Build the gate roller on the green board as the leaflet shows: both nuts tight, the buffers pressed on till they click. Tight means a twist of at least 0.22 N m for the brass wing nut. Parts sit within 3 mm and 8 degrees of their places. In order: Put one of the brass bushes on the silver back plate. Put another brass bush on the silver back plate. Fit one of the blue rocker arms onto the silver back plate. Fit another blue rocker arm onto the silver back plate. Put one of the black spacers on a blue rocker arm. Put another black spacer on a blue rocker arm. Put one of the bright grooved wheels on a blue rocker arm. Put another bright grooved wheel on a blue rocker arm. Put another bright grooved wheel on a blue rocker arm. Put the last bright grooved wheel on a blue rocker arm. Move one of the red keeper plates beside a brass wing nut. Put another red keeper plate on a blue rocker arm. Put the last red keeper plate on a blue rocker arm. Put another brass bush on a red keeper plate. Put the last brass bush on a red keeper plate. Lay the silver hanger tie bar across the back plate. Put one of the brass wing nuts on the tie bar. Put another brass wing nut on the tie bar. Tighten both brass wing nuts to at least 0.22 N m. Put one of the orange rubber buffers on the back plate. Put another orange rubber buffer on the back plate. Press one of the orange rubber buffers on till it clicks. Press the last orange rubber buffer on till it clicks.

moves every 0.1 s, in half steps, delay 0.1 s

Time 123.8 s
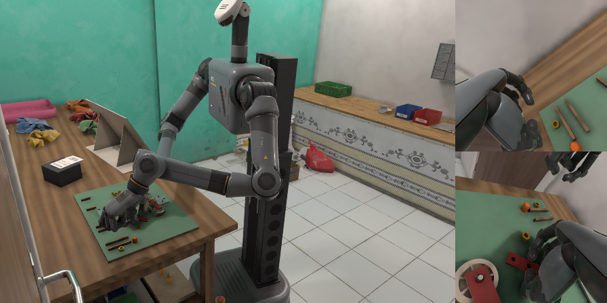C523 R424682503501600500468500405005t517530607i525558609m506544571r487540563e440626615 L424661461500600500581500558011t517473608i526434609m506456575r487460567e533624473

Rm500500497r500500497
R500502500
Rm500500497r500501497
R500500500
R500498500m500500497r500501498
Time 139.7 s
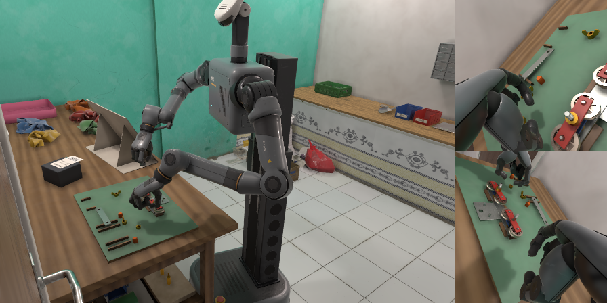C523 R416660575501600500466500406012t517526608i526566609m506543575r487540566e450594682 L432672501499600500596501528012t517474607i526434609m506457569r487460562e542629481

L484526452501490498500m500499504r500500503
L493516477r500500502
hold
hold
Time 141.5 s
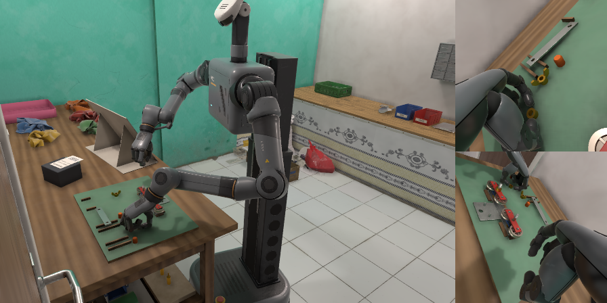C523 R416661575501600500466500406012t517526608i526566609m506543575r487540566e450594682 L428683490501600500594499535009t517472607i525437609m506456575r487460566e539629481

Lt500498500i500505500
Lt500498500i500505500
Lt500501500i500501499
Lt501497498i500503497m500500498r500500498
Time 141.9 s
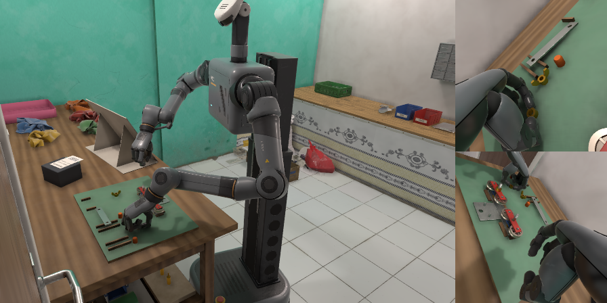C523 R416661575501600500466500406012t517526608i526566609m506543575r487540566e450594682 L428683490501600500594499535004t517470607i525442609m506456575r487460566e539629481

Lt502494497i500505496m500500497r500500497
Lm500500497
Lt501493498i499506498m500500497r500500497
Lm500500497r500500497
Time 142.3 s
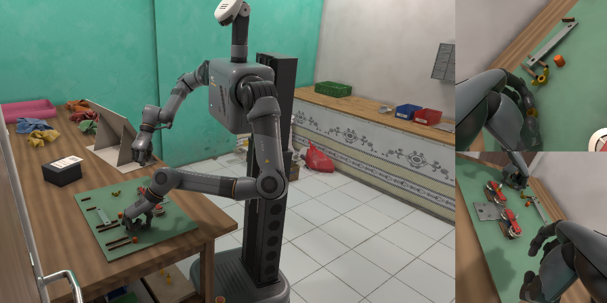C523 R416661575501600500466500406012t517526608i526566609m506543575r487540566e450594682 L428683490501600500594499535003t517469606i525442608m506456572r487460564e539629481

Li500507497m500500497r500500497
Lt501493498i499508497m500500497r500500497
hold
L499498502t502493498m500500497r500499497
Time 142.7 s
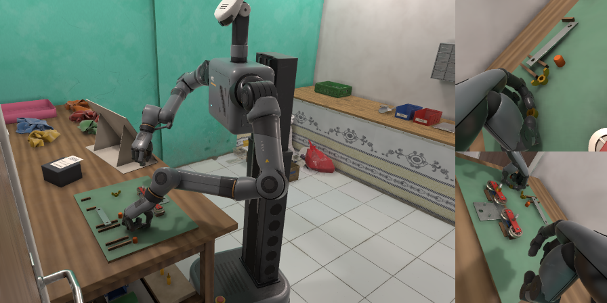C523 R416661575501600500466500406012t517526608i526566609m506543575r487540566e450594682 L428683490501600500594499535002t517468607i525443609m506456568r487460560e539629481

L499480506
L498460519499502502500m500500497
L494452548499506502500m500499498r500499499
L492458579500508500500
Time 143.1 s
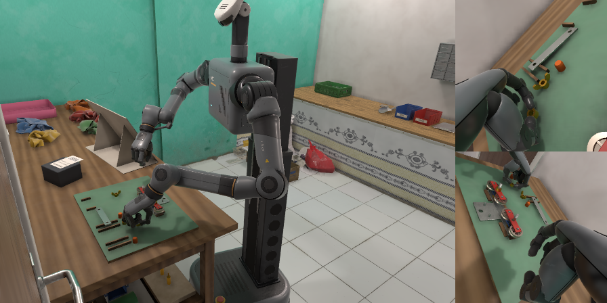C523 R416661575501600500466500406012t517526608i526566609m506543575r487540566e450594682 L428679491500600500594500534002t516468607i525443609m506456565r487459557e539629481

L488466597500510500500e465518520
L485474605500510500500e461520524
L487478605499510502500
L487480606501512503500
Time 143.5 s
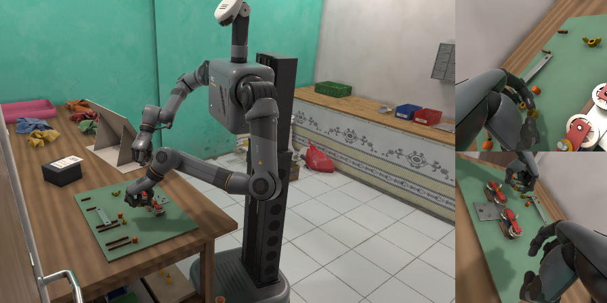C523 R416661575501600500466500406012t517526608i526566609m506543575r487540566e450595682 L425671511500600500596500528003t516468607i525443609m506455564r487458557e532633485

L488480602502512501500
L489482596500510500500
L490492578500508500500
L493502556502506501500
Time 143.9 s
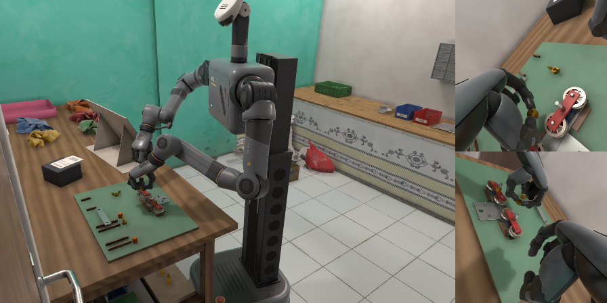C523 R416660575501600500466500406012t517526608i526566609m506543575r487540566e450594682 L422667532499600500598501520003t516468607i525443609m506455564r487458557e524637493

L499504528
hold
L500500500
hold
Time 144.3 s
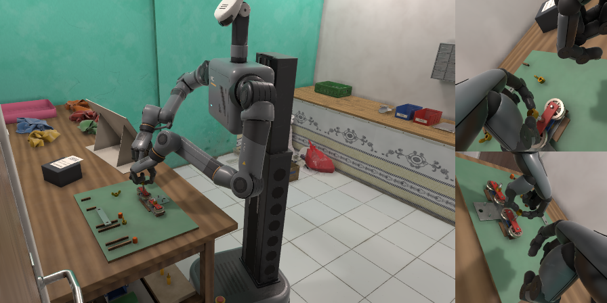C523 R416661575501600500466500406012t517526608i526566609m506543575r487540566e450594682 L421667540498600501598502518003t516468607i525443609m506455564r487458557e521638497

hold
L500502500499500502500
L500504500498500504500
L501506498
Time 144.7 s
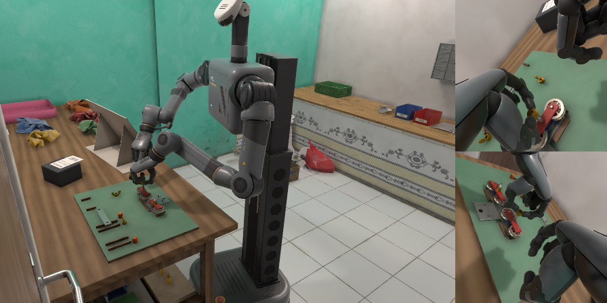C523 R416661575501600500466500406012t517526608i526566609m506543575r487540566e450594682 L421668540498600500598502518003t516468607i525443609m506455564r487458557e521638497

L501506498
L500506500
L500506500
L500504500e499498493
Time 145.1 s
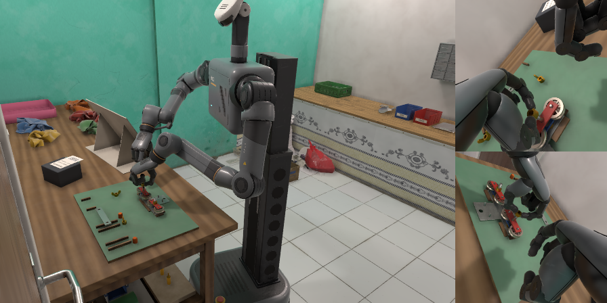C523 R416661575501600500466500406012t517526608i526566609m506543575r487540566e450594682 L421669540497600500598503518003t516468607i525443609m506455564r487458557e522638497

L500506500
L500508500
L500510500
L500510500
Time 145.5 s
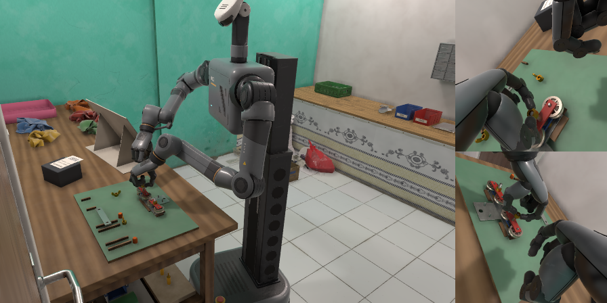C523 R416661575501600500466500406012t517526608i526566609m506543575r487540566e450594682 L421670540497600500598503518003t516468607i525443609m506455564r487458557e521638496

L500510500
L500512500
L500512500
L500510500
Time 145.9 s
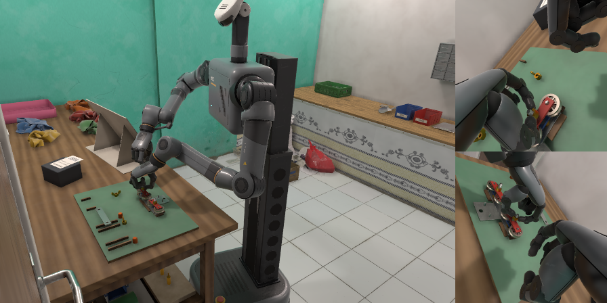C523 R416661575501600500466500406012t517526608i526566609m506543575r487540566e450594682 L421673540497600500598503518003t516468607i525443609m506455564r487458557e522638496

L500510500
hold
hold
Li499508495r500499500
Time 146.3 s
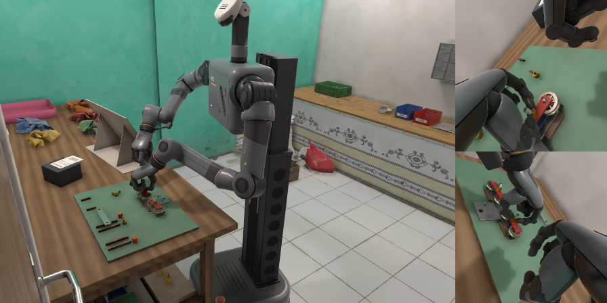C523 R416661575501600500466500406012t517526608i526566609m506543575r487540566e450594682 L421675540497600500598503518003t516468607i525443609m506455564r487458557e522638496

hold
L500500500t502494498i500506496
L500502500t501498500i500502499
Lt500501500i500499500r500501500
Lt500501500
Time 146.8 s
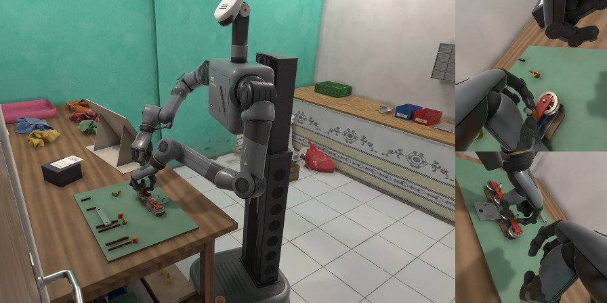C523 R416661575501600500466500406012t517526608i526566609m506543575r487540566e450594682 L421675540497600500598503518003t516469607i525443609m506455564r486457557e522638496

L501496498
L497476497t500501500i500499500
L491456490500498500500t500504500i500496500
L473458467498484499500t500510501i501488500m500501504r500501504
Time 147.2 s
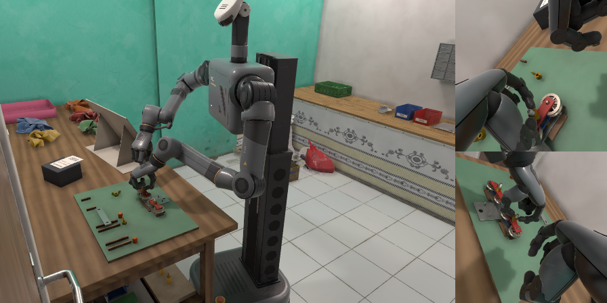C523 R416661575501600500466500406012t517526608i526566609m506543575r487540566e450594682 L421671539497600500598503518006t516471607i525441609m506455564r487458557e522638496

L455474443497472497500t501507501i501490500m500502507r500502506
L443494431495464496500t501502500m500502508r500501507e453496508
L440510428494462498500i500499499m500500506r500500506
L439518425494462498500m500499504r500500504
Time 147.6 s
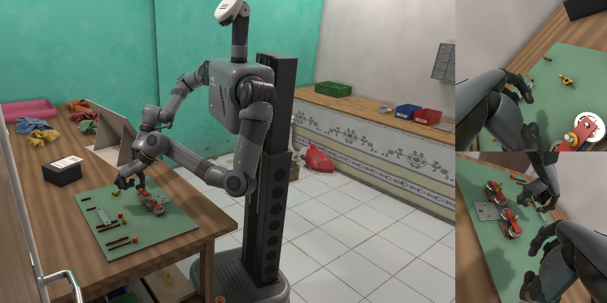C523 R416661575501600500466500406012t517526608i526566609m506543575r487540566e450594682 L411668527499600497593502538017t517477608i526431609m506457571r487460563e515637498

L441520424494464498500
L442520427494464498500t500499500
L443522430494464498500m500500501e443482506
L455524443496472498500e449478493
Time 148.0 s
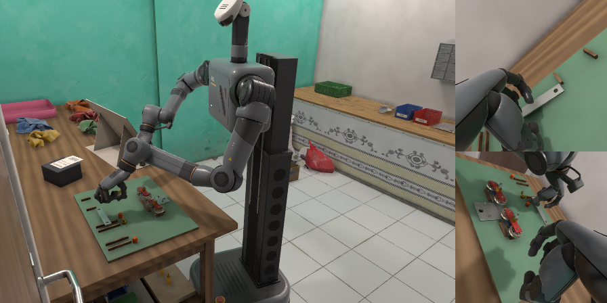C523 R416660575501600500466500406012t517526608i526566609m506543575r487540566e450594682 L399672511503600494579501561016t517476608i526431609m506456574r487460566e503635500

L467522460498480499500e463478484
L484514478497490501500e479486489
Le493496495
hold
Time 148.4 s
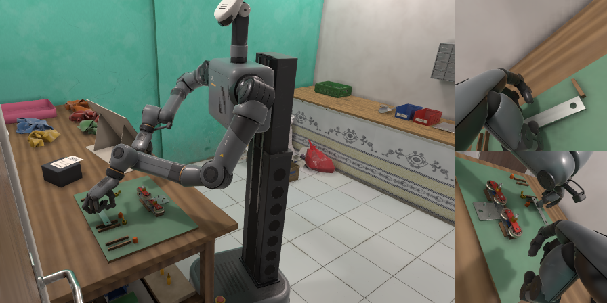C523 R416661575501600500466500406012t517526608i526566609m506543575r487540566e450594682 L393676503505600492571502571016t517476608i526431609m506456575r487460566e495631498

hold
L500500500500500500500
L500504500
L500508500
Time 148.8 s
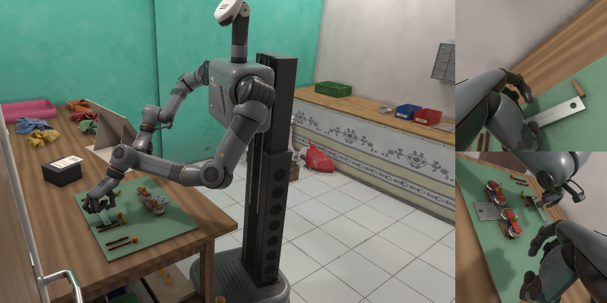C523 R416661575501600500466500406012t517526608i526566609m506543575r487540566e450594682 L393676503505600492571502571016t517476608i526431609m506456575r487460566e495631498

L501510503
L501510503499500497500
L499510502
L500510500
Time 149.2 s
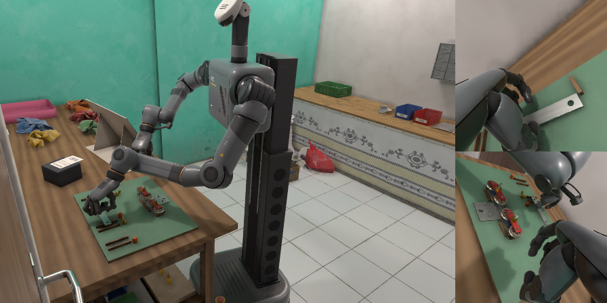C523 R416661575501600500466500406012t517526608i526566609m506543575r487540566e450594682 L393678503506599492571502571016t517476608i526431609m506456575r487460566e495631499

L500510500
L500508500
L500508500
L500510500
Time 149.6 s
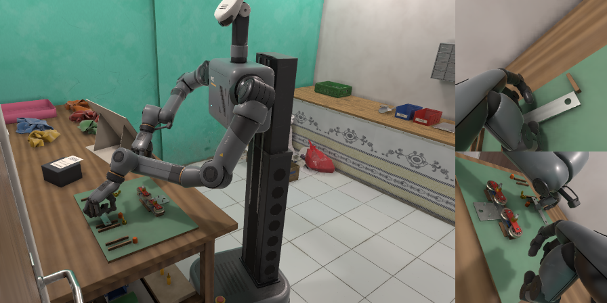C523 R416661575501600500466500406012t517526608i526566609m506543575r487540566e450594682 L393680503506599492571502571016t517476608i526431609m506456575r487460566e494631499

L500510500
L500508500
hold
L501502498
